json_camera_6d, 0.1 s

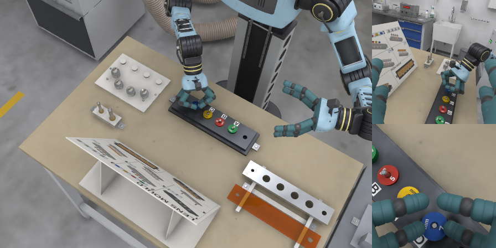R 38 -49 1332, 11 89 44, -98 17 -10, 6, tips 19 -12 106, 19 10 105, -19 18 110, -19 -17 110. L 258 -40 1033, -95 -18 24, 26 -90 34, 112, tips 19 66 131, 19 -66 131, -19 -66 131, -19 66 131. Base. Camera 1201, 1 -49 -87
{"right": {"position": [0.038, -0.049, 1.332], "rotation": [0.160, 0.417, -0.895, -0.981, 0.167, -0.098], "gripper": 0.006, "thumb": [0.019, -0.012, 0.106], "index": [0.019, 0.010, 0.105], "middle": [-0.019, 0.018, 0.110], "ring": [-0.019, -0.017, 0.110]}, "left": {"position": [0.258, -0.040, 1.033], "rotation": [-0.156, -0.388, -0.908, 0.260, -0.903, 0.341], "gripper": 0.112, "thumb": [0.019, 0.066, 0.131], "index": [0.019, -0.066, 0.131], "middle": [-0.019, -0.066, 0.131], "ring": [-0.019, 0.066, 0.131]}, "base": [0.000, 0.000, 0.000]}

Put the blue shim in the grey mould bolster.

{"right": {"position": [0.038, -0.046, 1.337], "rotation": [0.161, 0.422, -0.892, -0.981, 0.167, -0.098], "gripper": 0.006, "thumb": [0.019, -0.012, 0.106], "index": [0.019, 0.011, 0.106], "middle": [-0.019, 0.010, 0.105], "ring": [-0.019, -0.009, 0.105]}, "left": {"position": [0.258, -0.040, 1.033], "rotation": [-0.156, -0.390, -0.908, 0.260, -0.903, 0.343], "gripper": 0.112, "thumb": [0.019, 0.066, 0.131], "index": [0.019, -0.066, 0.131], "middle": [-0.019, -0.066, 0.131], "ring": [-0.019, 0.066, 0.131]}, "base": [0.000, 0.000, 0.000]}
